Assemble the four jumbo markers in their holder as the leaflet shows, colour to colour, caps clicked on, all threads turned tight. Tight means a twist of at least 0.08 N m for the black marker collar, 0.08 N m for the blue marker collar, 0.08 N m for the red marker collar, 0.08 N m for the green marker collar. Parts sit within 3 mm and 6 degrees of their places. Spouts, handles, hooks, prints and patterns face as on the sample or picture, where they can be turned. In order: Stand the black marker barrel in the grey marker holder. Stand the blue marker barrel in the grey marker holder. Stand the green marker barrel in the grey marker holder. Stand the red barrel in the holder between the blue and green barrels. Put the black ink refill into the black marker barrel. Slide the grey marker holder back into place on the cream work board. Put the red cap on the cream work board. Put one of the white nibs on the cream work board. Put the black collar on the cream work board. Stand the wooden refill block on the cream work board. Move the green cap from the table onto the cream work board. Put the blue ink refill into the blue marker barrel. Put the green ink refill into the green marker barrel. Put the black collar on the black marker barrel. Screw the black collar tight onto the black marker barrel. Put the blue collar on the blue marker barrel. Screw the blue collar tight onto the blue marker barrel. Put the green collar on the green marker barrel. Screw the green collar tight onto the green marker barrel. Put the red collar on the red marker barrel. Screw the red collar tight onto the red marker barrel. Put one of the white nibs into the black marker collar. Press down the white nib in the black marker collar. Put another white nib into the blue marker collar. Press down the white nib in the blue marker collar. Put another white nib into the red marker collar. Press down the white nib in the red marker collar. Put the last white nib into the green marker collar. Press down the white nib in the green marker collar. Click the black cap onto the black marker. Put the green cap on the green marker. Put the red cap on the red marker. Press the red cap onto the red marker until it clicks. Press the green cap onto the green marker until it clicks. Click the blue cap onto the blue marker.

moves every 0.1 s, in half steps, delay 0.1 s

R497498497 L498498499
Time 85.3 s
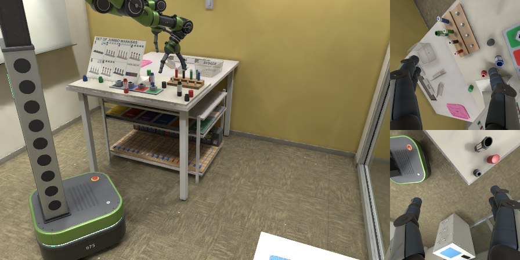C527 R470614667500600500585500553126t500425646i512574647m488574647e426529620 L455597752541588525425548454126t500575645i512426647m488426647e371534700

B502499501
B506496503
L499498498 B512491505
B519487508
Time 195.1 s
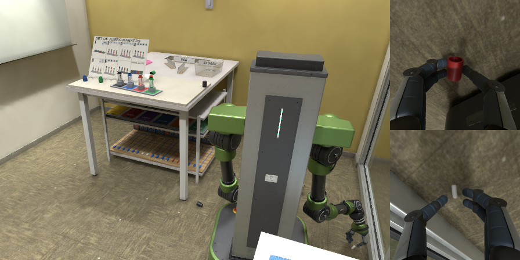C527 R740846582500600501439499579028t500477646i512522646m488522646e658763556 L615833640500600500552500415025t500521645i512479646m488479646e551762590

R498530499t500509497i500494498m500494498
R498542499t500504499i500498500m500498500
R499540498t500509497i500493498m500493498
R499526498t500500501i500500501m500500501
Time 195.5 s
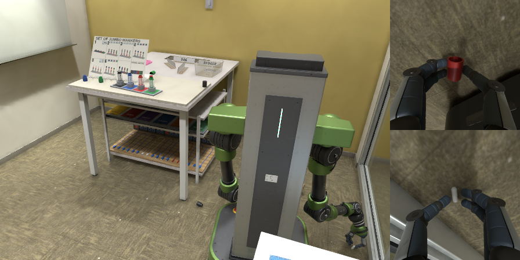C527 R740851582500600501439499579019t500483644i512519646m488519646e659762557 L615833640500600500552500415025t500521645i512479646m488479646e551762590

Rt500496502i500501501m500501501
R500502500
hold
Rt500498500
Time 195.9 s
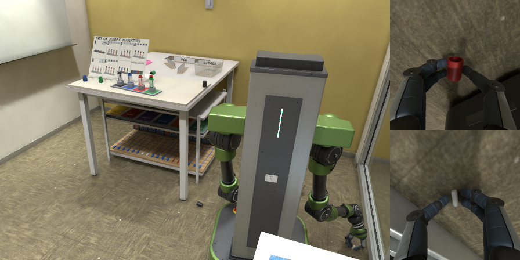C527 R740853582500600501439499579022t500480646i512519647m488519647e661762558 L615833640500600500552500415025t500521645i512479646m488479646e551762590

hold
Rt500505500i500495500m500495500
Rt500505500
Ri500495500m500495500
Rt500505500i500495500m500495500
Rt500505500i500495500m500495500
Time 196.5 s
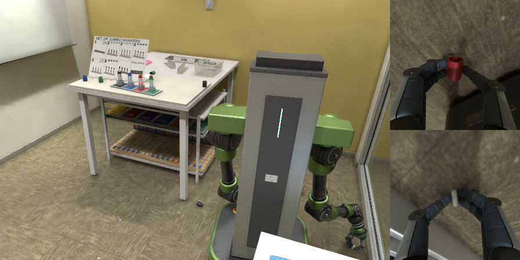C527 R740853582500600501439499579013t500484645i512515647m488515647e661762558 L615833640500600500552500415025t500521645i512479646m488479646e551762590

Rt500505500i500495500m500495500
Rt500501500i500494500m500494500
Rt500503499i500498499m500498499
Rt500506497i500496498m500496498
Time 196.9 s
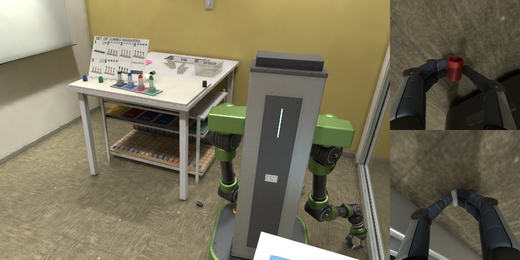C527 R740853582500600501439499579008t500487646i512511648m488511648e661762558 L615833640500600500552500415025t500521645i512479646m488479646e551762590

hold
R500494500t500508497i500495498m500495498
R500484500t500507498i500494498m500494498
R500474500
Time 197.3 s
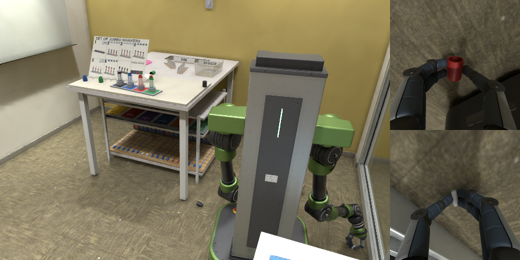C527 R740853582500600501439499579006t500488645i512512647m488512647e661762558 L615833640500600500552500415025t500521645i512479646m488479646e551762590

R500464500
R500460500
R500460500
R499468498498500501500
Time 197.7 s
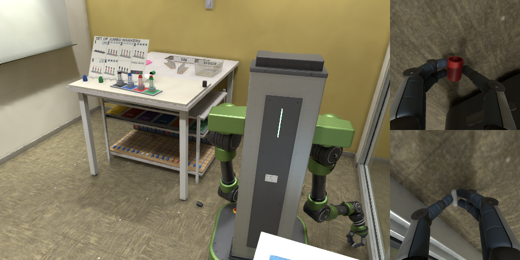C527 R740848582500600501439499579006t500488646i512511647m488511647e659762557 L615833640500600500552500415025t500521645i512479646m488479646e551762590

R500480500
hold
hold
hold
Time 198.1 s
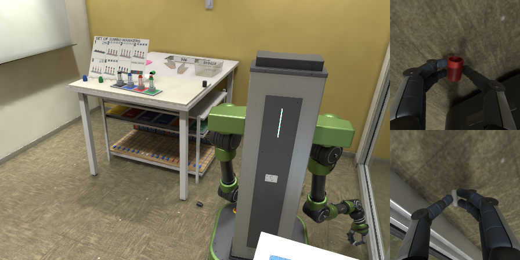C527 R740845582500600500439500579006t500488646i512511647m488511647e658763556 L615833640500600500552500415025t500521645i512479646m488479646e551762590

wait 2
R488484509
R476468519
R460448534
R446432546
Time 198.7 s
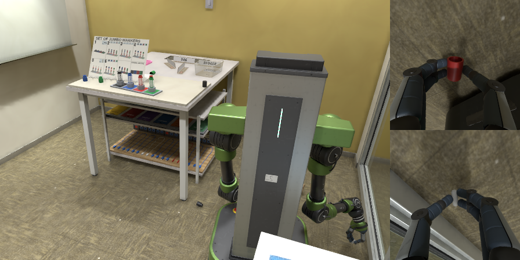C527 R738842584500600500439500579006t500488646i512511647m488511647e657763556 L615833640500600500552500415025t500521645i512479646m488479646e551762590

R436420555
R432412560
R429414559 Lt500490497m500508498
R434418555
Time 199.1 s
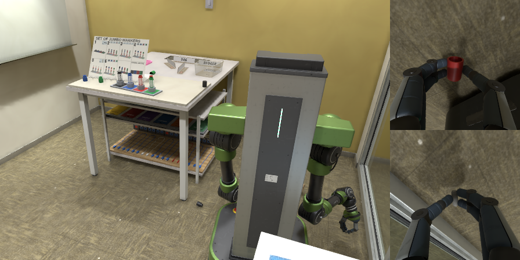C527 R728829593500600500439501579006t500488646i512511647m488511647e651763554 L615833640500600500552500415025t500521645i512479646m488479646e551762590

R444432546
R456446537
R473466524
hold
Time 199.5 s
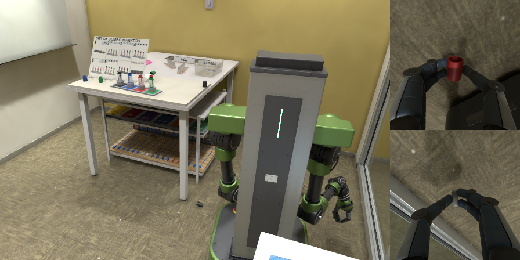C527 R719818601500600500439500579006t500488646i512511647m488511647e649764553 L615833640500600500552500415025t500521645i512479646m488479646e551762590

hold
hold
hold
B501499502
B505496510
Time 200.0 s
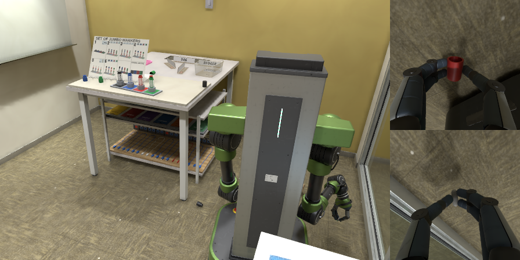C527 R718817602500600500439500579006t500488646i512511647m488511647e649764553 L615833640500600500552500415025t500521645i512479646m488479646e551762590

B512490520
B518485531
B524480541
B530476550
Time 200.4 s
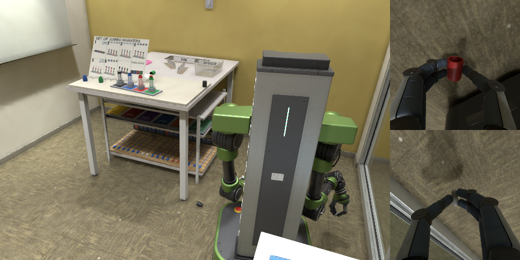C527 R720817615500600500434500575006t500488646i512511647m488511647e653764560 L614833646500600500558500418025t500521645i512479646m488479646e553762592

B535473558
B539470566
B542468572
B545466576
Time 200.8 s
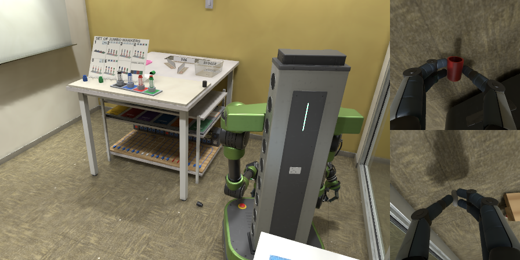C527 R719817650500600500421500562006t500488646i512511647m488511647e663764582 L610833661500600500572500430025t500521645i512479646m488479646e559762597

B547464579
B549464581
B549464581
B548464580
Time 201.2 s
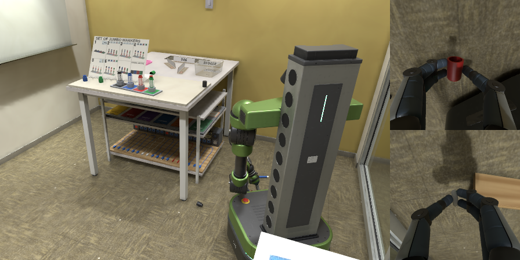C527 R709817695500600500409500542006t500488646i512511647m488511647e670764615 L600833681500600500586500449025t500521645i512479646m488479646e566762606

B545465577
B543467573
B540470567
B536473561
